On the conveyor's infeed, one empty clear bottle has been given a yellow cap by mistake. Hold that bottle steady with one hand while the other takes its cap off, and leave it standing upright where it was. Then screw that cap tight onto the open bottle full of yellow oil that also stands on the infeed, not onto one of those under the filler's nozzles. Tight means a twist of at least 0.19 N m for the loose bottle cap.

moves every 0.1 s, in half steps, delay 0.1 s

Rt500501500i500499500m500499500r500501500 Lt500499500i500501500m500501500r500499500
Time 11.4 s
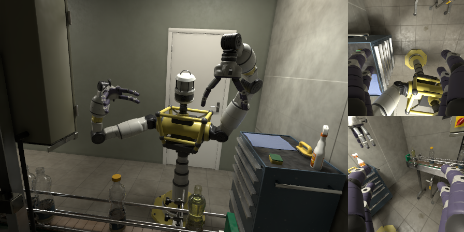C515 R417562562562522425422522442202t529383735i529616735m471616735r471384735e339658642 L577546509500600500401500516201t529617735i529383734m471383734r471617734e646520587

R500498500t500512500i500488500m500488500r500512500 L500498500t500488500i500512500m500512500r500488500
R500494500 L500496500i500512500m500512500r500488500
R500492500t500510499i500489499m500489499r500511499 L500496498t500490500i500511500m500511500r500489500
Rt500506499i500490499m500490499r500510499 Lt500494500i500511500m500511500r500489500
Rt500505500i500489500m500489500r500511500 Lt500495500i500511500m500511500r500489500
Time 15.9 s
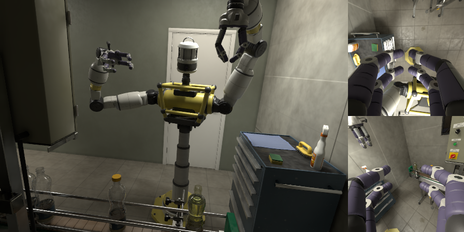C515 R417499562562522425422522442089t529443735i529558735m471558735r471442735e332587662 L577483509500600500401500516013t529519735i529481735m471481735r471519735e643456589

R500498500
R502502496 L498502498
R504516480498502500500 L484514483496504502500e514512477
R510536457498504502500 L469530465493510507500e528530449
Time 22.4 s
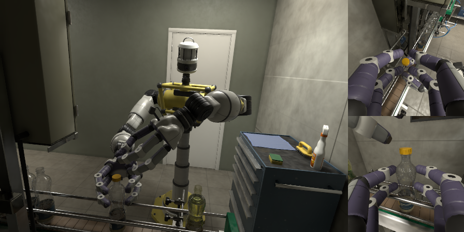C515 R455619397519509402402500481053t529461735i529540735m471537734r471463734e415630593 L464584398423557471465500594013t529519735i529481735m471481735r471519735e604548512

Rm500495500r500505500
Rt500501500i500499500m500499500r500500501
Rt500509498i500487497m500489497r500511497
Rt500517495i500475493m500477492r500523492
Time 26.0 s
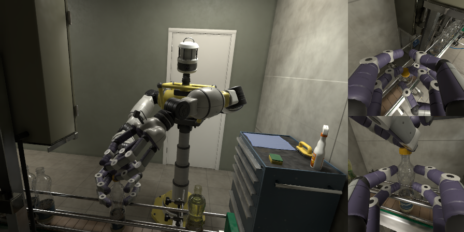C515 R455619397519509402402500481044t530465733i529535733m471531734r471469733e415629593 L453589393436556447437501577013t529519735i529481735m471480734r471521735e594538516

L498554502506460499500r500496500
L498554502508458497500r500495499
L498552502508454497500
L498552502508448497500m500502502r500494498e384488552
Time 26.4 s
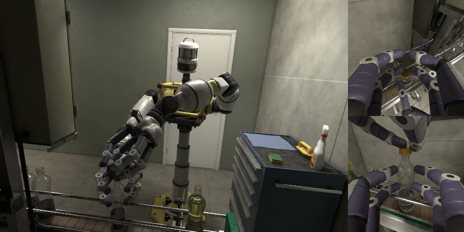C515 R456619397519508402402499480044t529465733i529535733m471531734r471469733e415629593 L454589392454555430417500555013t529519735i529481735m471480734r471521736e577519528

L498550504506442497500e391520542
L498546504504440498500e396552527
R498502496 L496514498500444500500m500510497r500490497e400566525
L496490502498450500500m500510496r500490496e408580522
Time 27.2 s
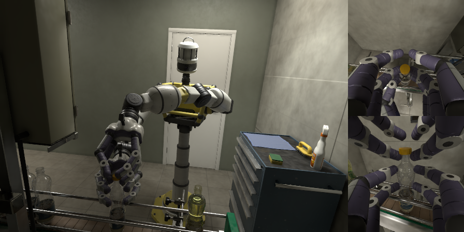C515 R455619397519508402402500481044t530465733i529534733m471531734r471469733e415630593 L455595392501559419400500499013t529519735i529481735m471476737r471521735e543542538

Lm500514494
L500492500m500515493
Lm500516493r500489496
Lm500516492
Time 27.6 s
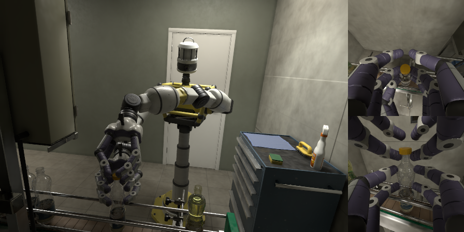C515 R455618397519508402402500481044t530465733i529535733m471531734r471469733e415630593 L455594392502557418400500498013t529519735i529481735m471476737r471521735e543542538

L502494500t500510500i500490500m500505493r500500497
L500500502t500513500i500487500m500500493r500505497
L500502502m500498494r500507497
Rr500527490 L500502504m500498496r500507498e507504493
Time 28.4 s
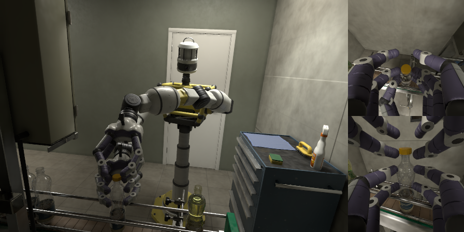C515 R455619397519509402402500481044t530465733i529534733m471531733r471469733e415630593 L455595392502557418400500497039t529532735i529467735m471471731r471533733e544543537

L500498500m500497504
L498492500m500498502e506504497
L498482500e510502495
L502468500500502500500e513492493
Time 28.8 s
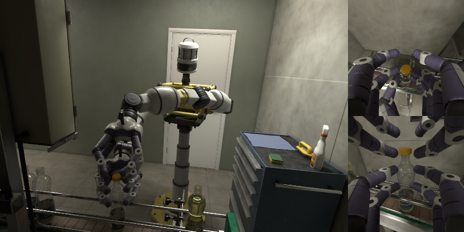C515 R455619397519509402402500481044t530465733i529534733m471531733r471469733e415630593 L455593392502558418400500498039t529532735i529467735m471467735r471533734e544544536

R500502500 L502456498500506500500t500489500i500511500m500511500r500491501e525478492
L502458500500510500500t500487500i500512500m500512500r500489501
L504466498500518500500t500487500i500512500m500512500r500489500
L508484499500530500500t500494500m500505500
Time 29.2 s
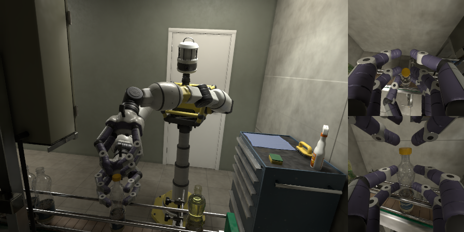C515 R455619397519509402402500481044t530465733i529534733m471531733r471469733e415630593 L455585392498557418400501502019t529521735i529477735m471477735r471525735e548540535

L516494503500542502500t500496500i500506500m500505500r500494500
L522504504502552502500t500499500i500501500m500501500r500499500e656438448
L523504506504558502500t500494498i500508497m500508497r500493497
L523502508506560501500t500499500i500501500m500502500r500497500
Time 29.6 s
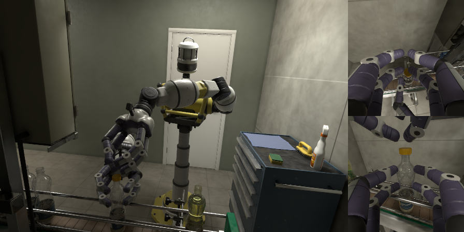C515 R455619397519509402402500481044t530465733i529534733m471531734r471469733e415630593 L457584393475556421405502531008t529517735i529482735m471481735r471519735e572528526

L523502506506560503500t500501500
L522502504504556504500
L518502502502550504500
L514500503502548502500e569582466
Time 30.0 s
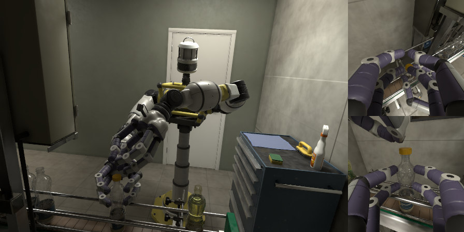C515 R455619397519509402402500481044t530465733i529534733m471531733r471469733e415630593 L460584395448557437424501565007t529517735i529484735m471483735r471516735e597530518

L516502503502546502500e549602466
L518504500502546502500e532618471
L518506498502544504500e504604480
R498502500 L514506499502540504500e481574490
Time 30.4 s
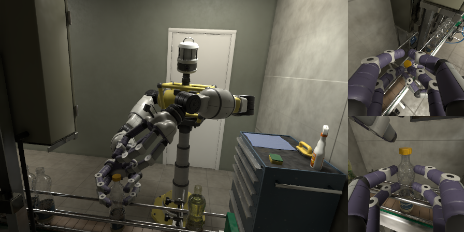C515 R455619397519509402402500481044t530465733i529534733m471531733r471469733e415630593 L463584397430558460451501587007t529517735i529484735m471483735r471516735e607552511

L510506499500534504500
L504504502
R500502500 L500504500500506502500
hold
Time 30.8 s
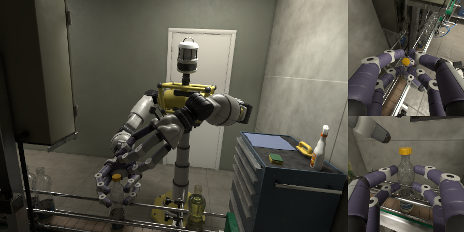C515 R455619397519509402402500481044t530465733i529534733m471531733r471469733e415630593 L464584398423557472465500594007t529517735i529484735m471483735r471516735e604558510

hold
L471506488
L446504479
Rm500471488 L438508479
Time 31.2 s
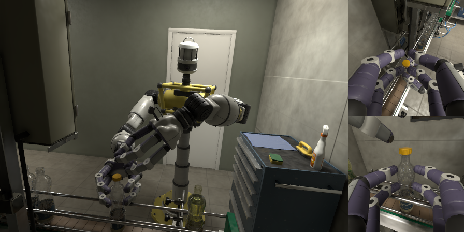C515 R456619397519509402402500481044t530465733i529534733m471531734r471469733e415630593 L461584397423557472466500594007t529517735i529484735m471483735r471516735e601558511

L454512484
L483518489
L493528493
R500502500 L497536494
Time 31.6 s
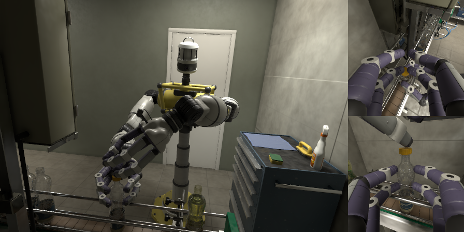C515 R455620397519509402402500481044t530465733i529535733m471531733r471469733e415630593 L453587394423557472465500594007t529517735i529484735m471484734r471516735e583558515

L498542498
L496552498
L496560496504498498500m500497503r500499499
L496560498504486498500m500496503
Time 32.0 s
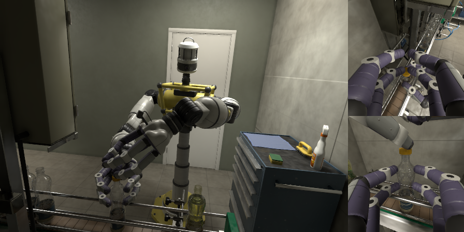C515 R455619397519509402402500481044t530465733i529535733m471531733r471469733e415630593 L453587394423556470465502594007t529517735i529484735m471486732r471517735e585559514

R500502498 L496560498506474497500m500496504
L498560500506464497500m500494505e559482489
L496560500506462497500r500498500
L496560502508462497500m500492506
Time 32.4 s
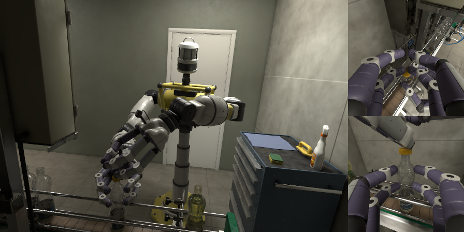C515 R455619397519509402402500481044t530465733i529535733m471531733r471469733e415630593 L453588393432555452444502583007t529517734i529484735m471488732r471516734e597553512

L498560502508462499500m500491506
L498560500508460497500m500489506
R498502500 L496562500508458497500m500487507
L496560498510454495500m500486507r500501500e433478520
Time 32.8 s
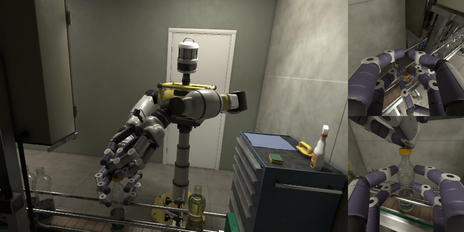C515 R455619397519509402402500481044t530465733i529535733m471531733r471469733e415630593 L454588393444554437426501567007t529517734i529484735m471490732r471515734e597544514

R498502498 L498560498508450495500m500484508
L498560496508448497500m500483508
L496558498506444497500m500481509
L496554496506444495500m500479509
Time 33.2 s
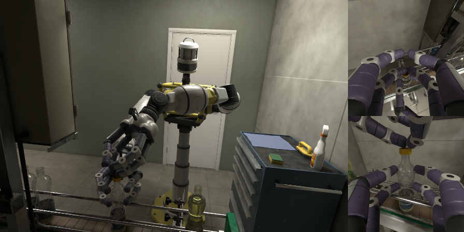C515 R455619397519509402402500481044t530465733i529534733m471531733r471469733e416630593 L455588392470556422406499535007t529517734i529484735m471491731r471516734e578536521

L496552498504448496500m500477510
L496548498504454498500m500475510
L496546496502458498500m500474510e368580556
L498546498502470498500m500473510
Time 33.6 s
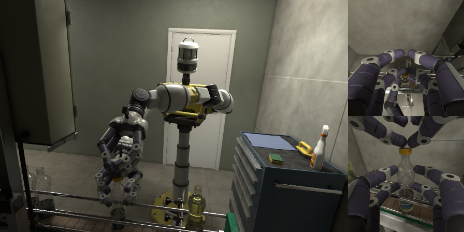C515 R456619397519509402402500481044t530465733i529534733m471531733r471469733e415630593 L456588392496557418400498504007t529517734i529484735m471490732r471516734e554543530

R496502498 Lm500472510
Lm500472509
L502548496m500471509
Lm500470509
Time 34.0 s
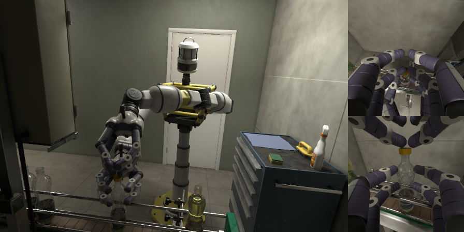C515 R456619397519509402402499481044t529465733i529534733m471531733r471469733e416630593 L456587392501556417400499498007t529517734i529484735m471488733r471516734e547546534

L502534496m500470509
L504516498m500470509
L504500498504502500500m500471509
L504490498502506500500t500501500i500498500m500474507r500502500
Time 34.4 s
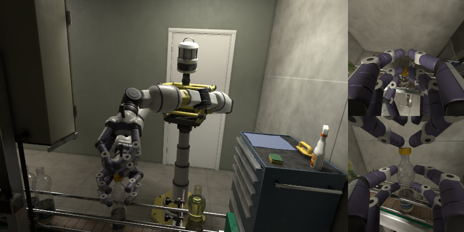C515 R456619397519509402402499481044t530465733i529534733m471530733r471469734e415630593 L455587393501557418400500498007t529517734i529484735m471468740r471516734e548545534

L508486495500516500500m500498500
L508486503500528500500i500499500m500519494
L517494507502540500500m500523493e644444445
R502502498 L521500506502550502500e664452444
